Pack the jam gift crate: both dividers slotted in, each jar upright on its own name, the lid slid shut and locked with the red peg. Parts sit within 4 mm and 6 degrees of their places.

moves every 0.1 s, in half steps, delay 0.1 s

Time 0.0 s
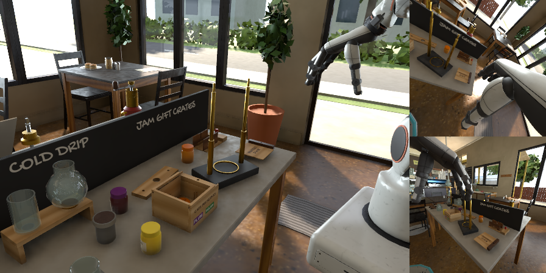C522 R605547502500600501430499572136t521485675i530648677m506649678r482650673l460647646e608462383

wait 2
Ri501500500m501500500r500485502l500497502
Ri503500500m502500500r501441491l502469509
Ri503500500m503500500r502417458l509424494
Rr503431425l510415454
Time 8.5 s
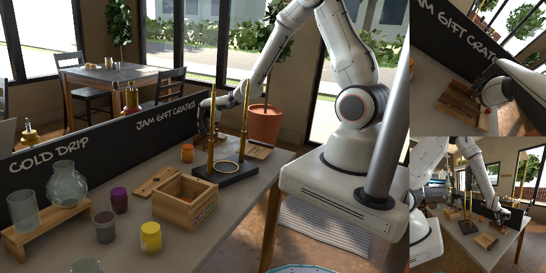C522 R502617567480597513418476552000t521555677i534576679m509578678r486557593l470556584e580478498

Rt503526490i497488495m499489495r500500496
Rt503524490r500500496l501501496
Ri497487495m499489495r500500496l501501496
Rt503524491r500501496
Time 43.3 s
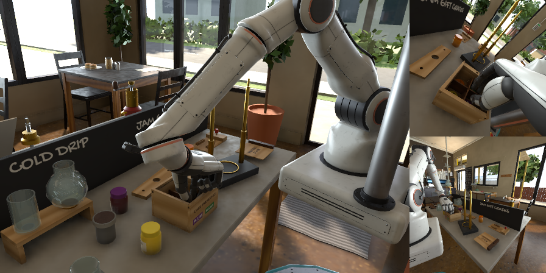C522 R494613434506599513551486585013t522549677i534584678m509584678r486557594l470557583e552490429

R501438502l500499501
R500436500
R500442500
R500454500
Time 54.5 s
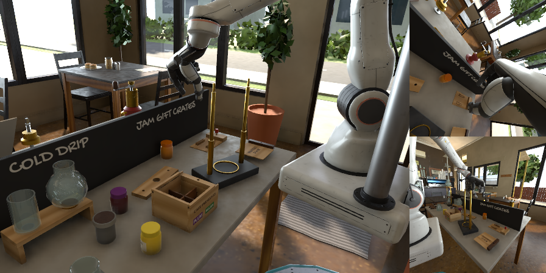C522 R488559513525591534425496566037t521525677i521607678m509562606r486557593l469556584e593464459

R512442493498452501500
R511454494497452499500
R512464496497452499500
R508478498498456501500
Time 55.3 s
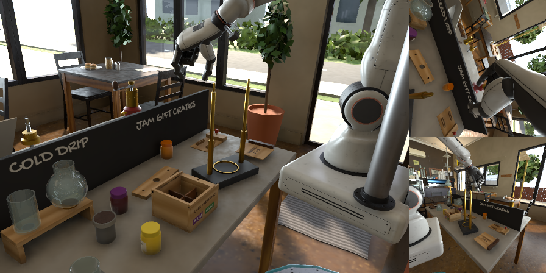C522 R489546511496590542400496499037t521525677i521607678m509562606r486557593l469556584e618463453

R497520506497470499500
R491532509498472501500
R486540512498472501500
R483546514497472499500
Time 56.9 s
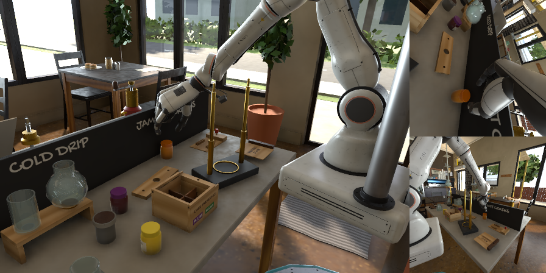C522 R467601524475591533417497445037t521525677i521607678m509562606r486557593l469556584e573474481

R502500499
hold
hold
hold
R500514500
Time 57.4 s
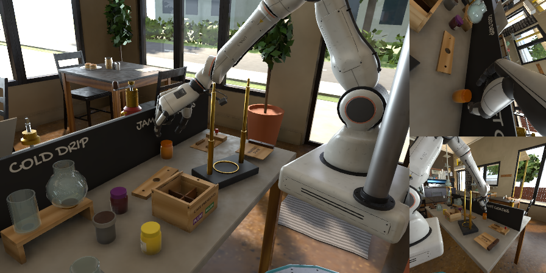C522 R467602524474591533417496445037t521525677i521607678m509562606r486557593l469556584e573474482

R496530502
R496540502
R498536501500500500500t501503500i500497500
R502532499t500505500m500500499
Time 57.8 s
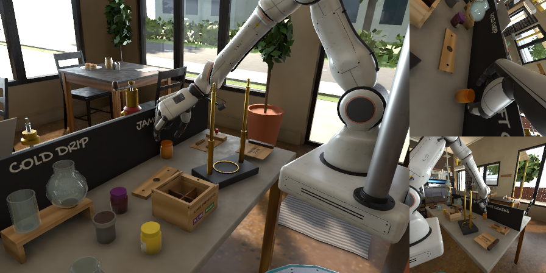C522 R466609524474591533417496445037t521526677i521607678m509562606r486557593l470556584e569478484

R502526499t501511499i501490499m500500496r500500497l500500498
Rt501518497i502483497m500499495r500500496l501501496
R502502499t500498500i500501500m500500501r500500501l501500501
Rt499491501i499508501l500500502
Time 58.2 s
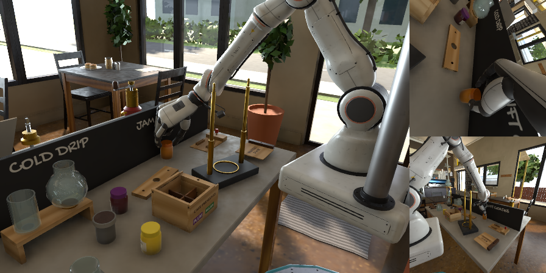C522 R466613524474591533417497445021t522536676i523597677m509561602r486557591l470556582e567479486

R503498501t500498501i499502501l500499503
Rt500512498i500488498m500500498r500501498l500500498
Rt502522496i502479496m500500495r500500496l501500496
Rt501521495i502479495r500500496
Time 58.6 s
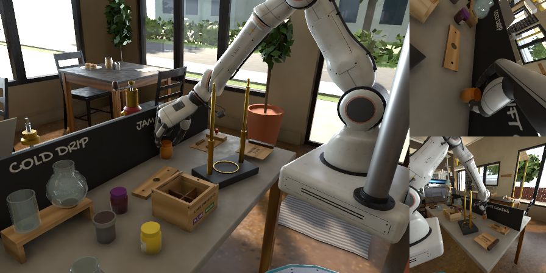C522 R466613524474591533417496445020t522537676i522596677m509561603r486558592l470556583e567479486

Rt501519495m500500495r499500496l501501496
Rt501519495m500500496r499500496l501501496
Rt501520495i502481495m500500496r500501496
Rm500500496r500501496l500501497
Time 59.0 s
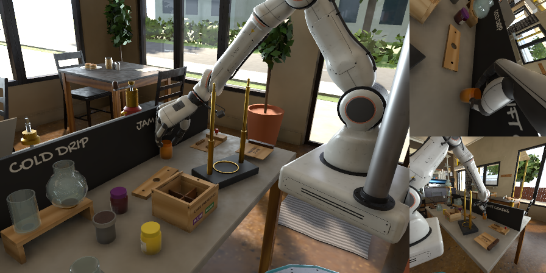C522 R466613524474591533417497445018t522538676i522595677m509562598r486557587l470557578e567479486

Ri503481495m500500496r500501496l500501497
R502494499m500500496r500501496l500501497
R502476499m500501496l500501497
R504454498r499502498
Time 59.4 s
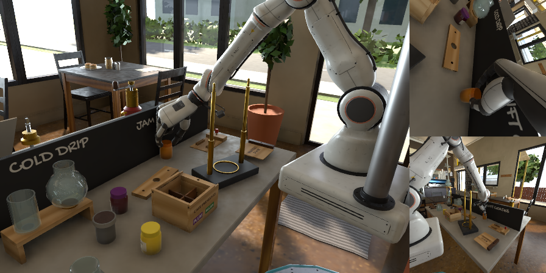C522 R466613524475591533417497445018t522538676i522595677m509562592r486558582l470558574e568479485

R506440494
R509436491m500501499r499502499l500501499
R515434485
R523432479500502500500
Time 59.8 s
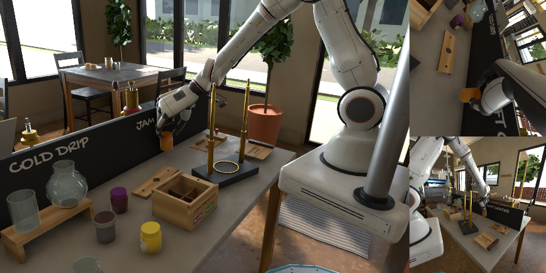C522 R467602523474591533417496445019t522538676i522595677m509563590r486560580l469559572e573474481

R528428471
R530424468500504500500
R533422464
R536420462499504498500
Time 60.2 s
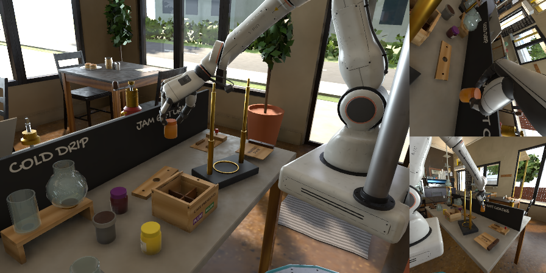C522 R472587517474591534416496446019t522538676i522595677m509564589r486560580l469560572e585467472

R539420458499504498500
R540416456500504500500
R542414455500504500500
R541414453499504498500
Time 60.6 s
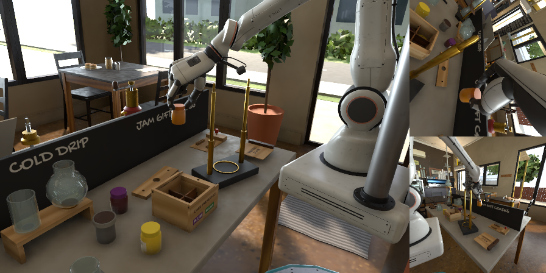C522 R480569508475590535414496449019t522538676i522595677m509564589r486560580l469560572e602463461

R539412450501506497500
R535414447499506498500
R527412440499506498500
R518416433499506498500
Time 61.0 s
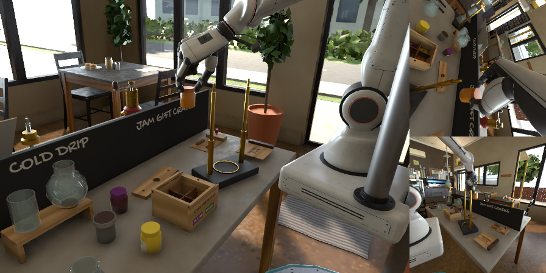C522 R488550497476590536412496452019t522538676i522595677m509564589r486560580l469560572e620463451

R501426427500508500500
R484442420500510500500
R461470414500510500500
R449500414500510500500
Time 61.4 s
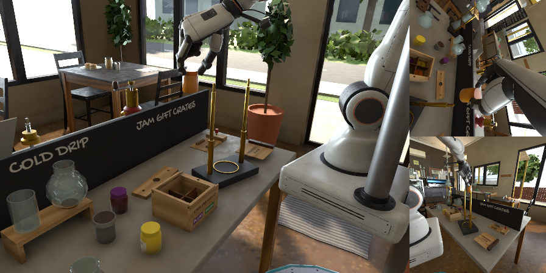C522 R489535481479590538409496458019t522538676i522595677m509564589r486560580l469560572e631465451

R458536418500510500500
R474560423501510502500
R493580433501510502500
R505590443499510503500
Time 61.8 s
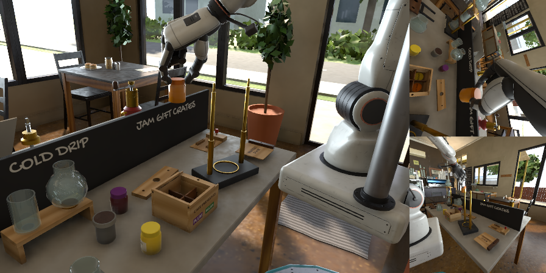C522 R480543461483590541406498467019t522538676i522595677m509564589r486560580l469560572e621463457

R515592453499508503500
R522594456499508503500
R522594461501508502500
R521592464500508500500
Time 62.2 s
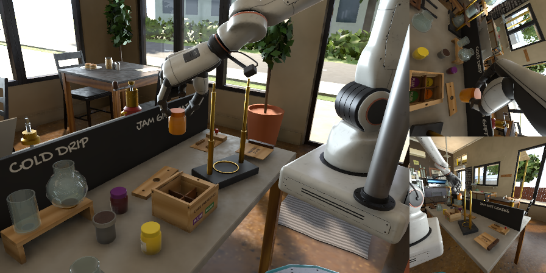C522 R483561452485589542404497473019t522538676i522595677m509564589r486560580l469560572e616463458

R519590467498506501500
R515586474498506501500
R512572484
R506552494
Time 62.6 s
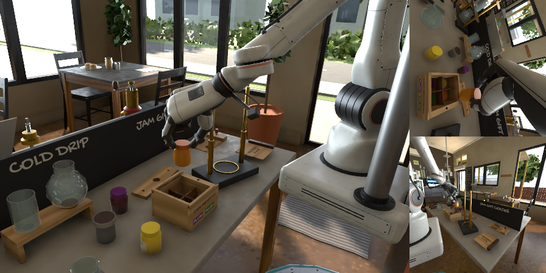C522 R486582445488589544402497478019t522538676i522595677m509564589r486560580l469560572e605462455

R504528500
R501506502
hold
Rt502520495r500501499
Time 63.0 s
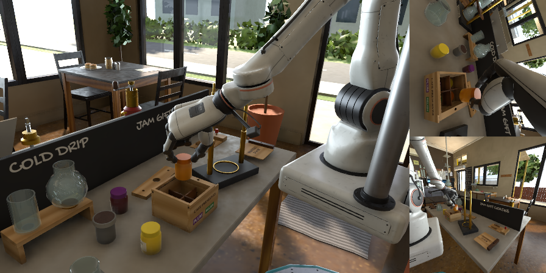C522 R487589444488589543402497479019t522538676i522595677m509564589r486560580l469560572e600463453

hold
hold
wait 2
R499498503
hold
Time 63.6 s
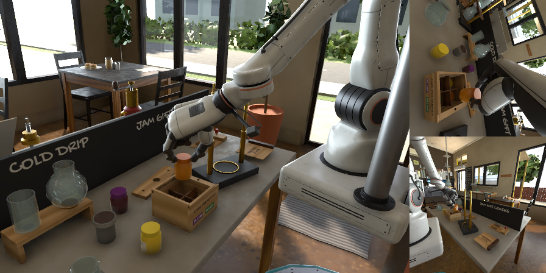C522 R487589444487589543402497479019t522539676i522595677m509564589r486561579l469560572e600463453

hold
R503498501
hold
R502500504
R500516509500494500500
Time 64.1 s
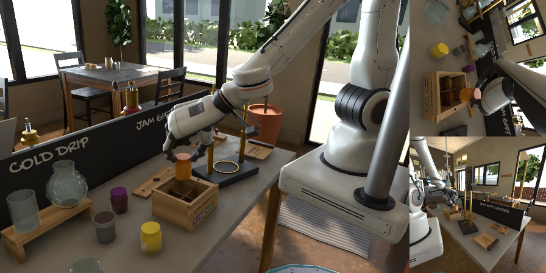C522 R487589444487589543402497479019t522539676i522595677m509564589r486561579l469560572e600463453

R500536513497488499500
R502550512496490497500
R505554504
R503552501
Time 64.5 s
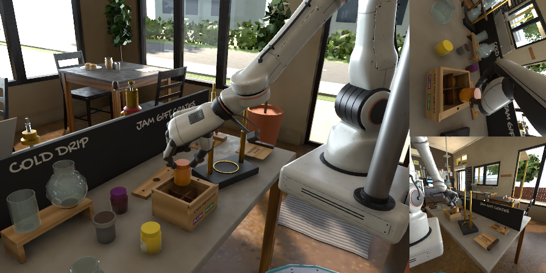C522 R486596446486590541404498473019t522539676i522595677m509564589r486561579l469560572e596463453

R502548499
R503542501
R502532504
R502524504
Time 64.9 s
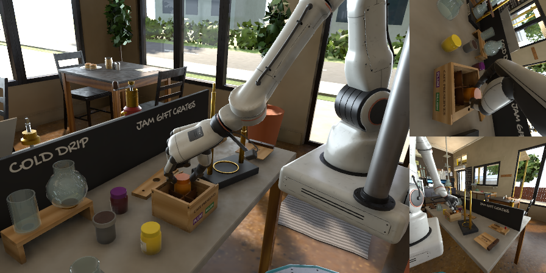C522 R486608446486590541404498473019t522539676i522595677m509564589r486561579l469560572e586466450

R502516504
R502508504
R502500504
hold
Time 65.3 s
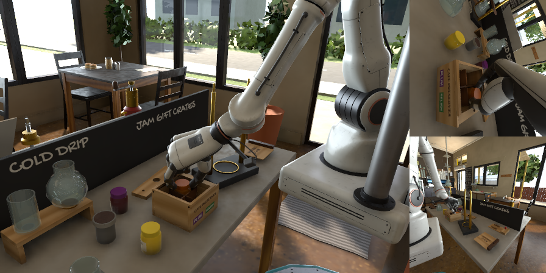C522 R486612446486590541404497473019t522539676i522595677m509564589r486561579l469560572e582467449

hold
Rt501514496i501485496
Rt500505499i500495499
Rt500499500i500501500
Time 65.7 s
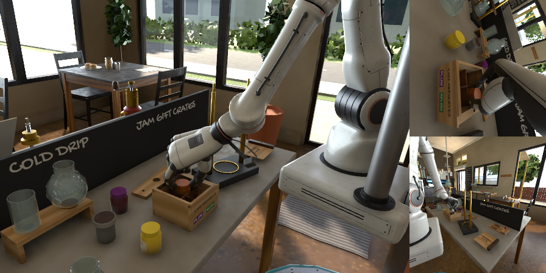C522 R486612447486590541404497473019t522538676i522595677m509564589r486561579l469560572e582467449

Rt500499500i501501500
hold
R503500501
hold
R502498499
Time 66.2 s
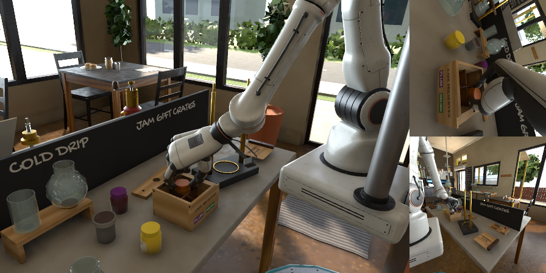C522 R486612447486590541404497473022t523537676i522597677m509564589r486561579l469560572e582467449

R503486494
R504472486t499500500
R506456481
R506444477t499498500m500499507r501499502l499499502
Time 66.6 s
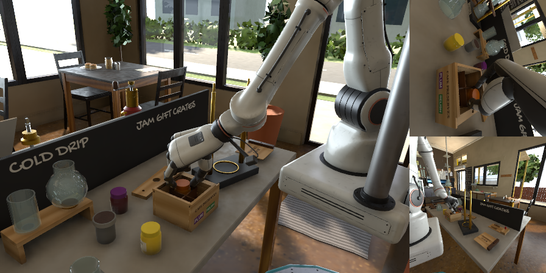C522 R487609445486590541404497473022t522537676i522597677m509564589r486561579l469560572e585466449

R506436477i499501500m500499508r501497509l500497508
R502432478500498500500t499497501i499502501m500500508r500498506l500498505
R492428477500496500500i499503501m500499508r500496506l502498507
R481422478500494500500t500497500i500503500m499499507r500497505l502499505
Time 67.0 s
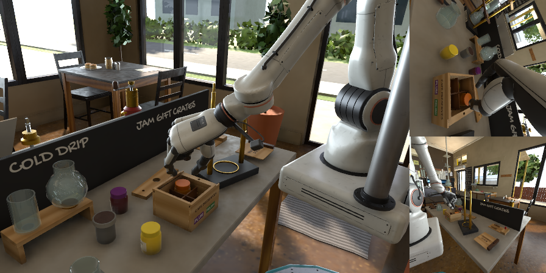C522 R487596440485590541404497472024t521535676i522598678m509562597r487558586l468557578e596463452

R473416476499490498500l501499505
R467414477499488498500m500500503
R461412478500486500500t500498500i499502500r499501502l500500502
R456410478500484500500t500497500i499504500
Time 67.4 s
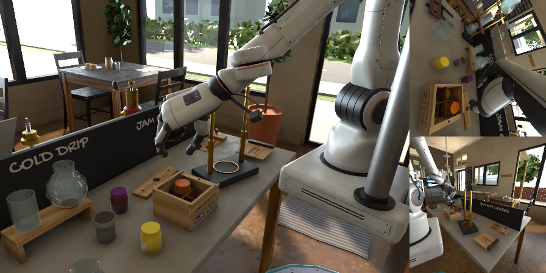C522 R482578434482590540406497466028t521532676i522601678m509561604r487555591l469556583e604462454

R453418480500480500500r500501502
R450428484500478500500t500499500i500501500
R454450491499476498500t500497500i500502500r500501501
R460474501497474499500
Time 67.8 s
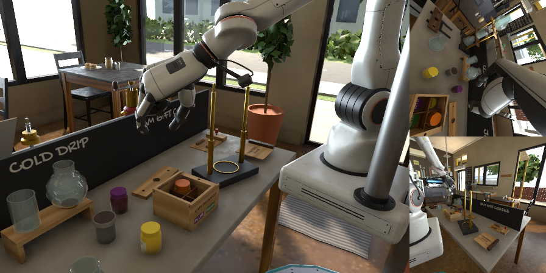C522 R471560429477590537412497452032t521529676i521604678m509561605r486557593l469556584e604462455

R464492508498476501500
R464496508498476501500
R465504507498476501500t500499500i500501500
R470518512498476501500
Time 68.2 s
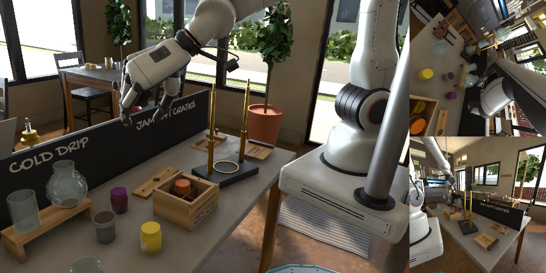C522 R462556429471590532423498436035t521527676i521606678m509561605r486557594l469556584e598463454

R474530514498476501500
R474534514498476501500
R475538513498476501500
R479552516500474500500
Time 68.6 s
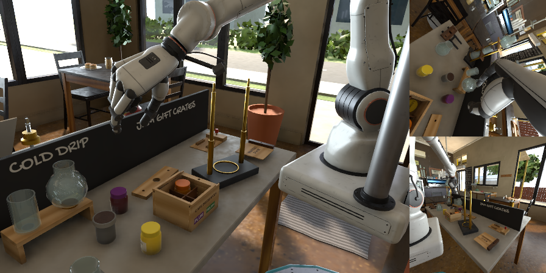C522 R454561431466591525436497423036t521526676i521607678m509561605r486557594l469556584e590465454

R477562517500472500500
R478572519498472501500
R479586520498470501500
R481596519498470501500
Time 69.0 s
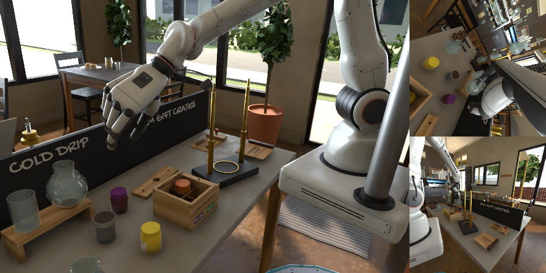C522 R448577434461591517455497411036t521526676i521607678m509561605r486557594l469556584e572471457

R484596518497474499500
R491586514500480500500
R498568508
R503544501
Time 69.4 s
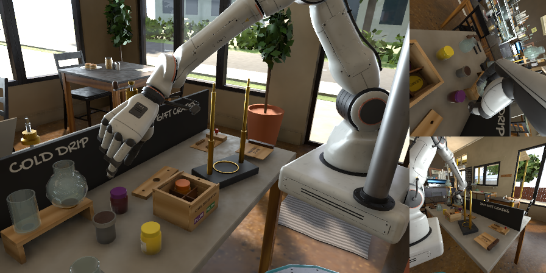C522 R444598437459591509471497404036t521526676i521607678m509561605r486557594l469556584e558479460

R504518500
hold
R503496501500498500500
hold
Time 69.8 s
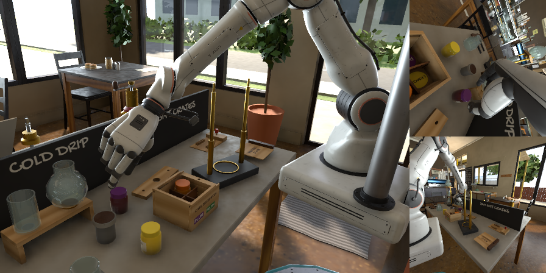C522 R444602437459591509472497404036t521526676i521607678m509561605r486557594l469556584e557480460

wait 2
R502498499
hold
R504498498
R504498498
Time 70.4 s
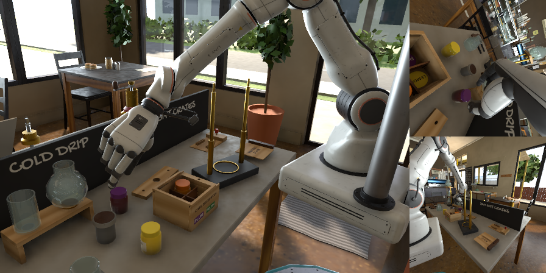C522 R444602437459591509472497404036t521526676i521607678m509561605r486557594l469556584e557480460

hold
R502498499
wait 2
R501514502
R500530500498502501500
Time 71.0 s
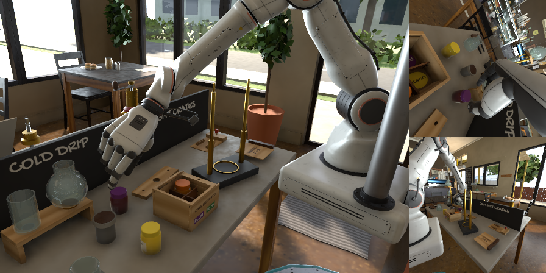C522 R444602437459591509472497404036t521526676i521607678m509561605r486557594l469556584e557480460

R500538500
R503536501t500502500i500498500
R503530501t501505500i501495500r500500499
R503524501t500502500i500498500r500500501
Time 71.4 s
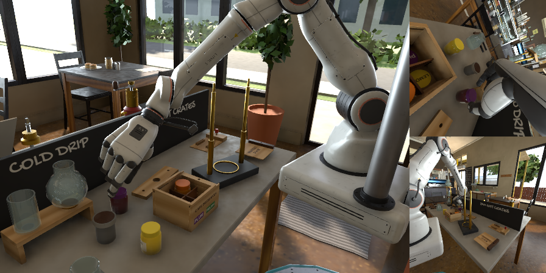C522 R443610437459591509471496404036t521527676i521607678m509561605r486557594l469556584e553483460

R502512499t500506499i500495499m500500499r500500499l501500499
Rt500499500i500501500m500501500r500500501l501500500
R503498501
R503498501t500500501i500500501
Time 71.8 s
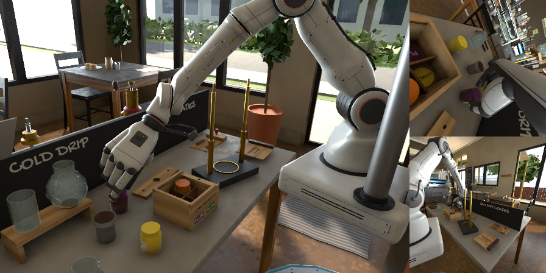C522 R443613437459591509471496404029t521532676i522602677m509561605r486557593l470556584e551484460

Rt500507500i500492500
Rt500511500i500488500
Rt500511500i500488500
Rt500497500i500492500
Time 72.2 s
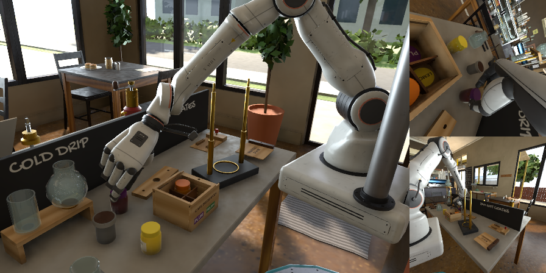C522 R443613437459591509471496404022t522536677i522596678m509562605r486557594l470556584e551484460

Rt501506498i501493498m500500499r500500498l500500499
Rt501515496i502486495m500499495r500500496l500500496
Rt502525494i503482494r500500496
Rm500500495r500500496l501501496
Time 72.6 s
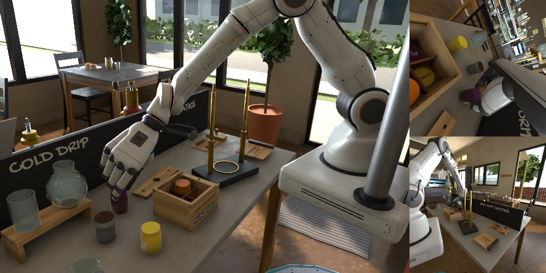C522 R443613437459591509471496404021t522535676i522594678m509562603r486557592l470556583e551485460

Rt502523494i503480494m500500495r500500496l501501496
Ri502479494r500500496
Rm500500496r500501496l500501497
Rm500500496r500501496l500501497
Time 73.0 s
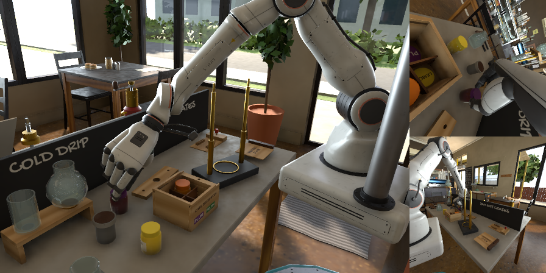C522 R443613437459591509471496404019t522537676i522594678m509562597r486557587l470557578e551485460

R503494501
R503476501m500501496r499501496l500501497
R503454501
R503438501500502500500
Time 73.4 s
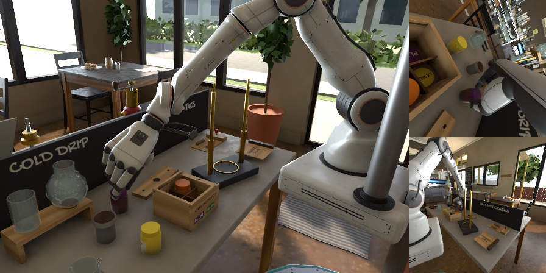C522 R443610437459591509471496404020t522537676i521594678m510562591r486558582l469559574e554482460

R503432501500506500500m500501498r500502499l500501499
R505426502500514500500
R508420502500520500500
R506414503500526500500r499502499
